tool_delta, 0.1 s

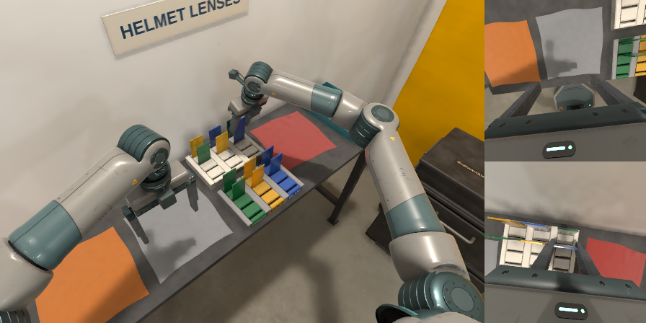R -3 718 787, -21 94 26, 77 0 64, 50. L -170 641 356, 0 100 0, 77 0 64, 128. Base. Camera 829, 1 76 65, 100 -1 0

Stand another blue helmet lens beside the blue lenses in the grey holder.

R513501465500500500496 L500500500 B500500500
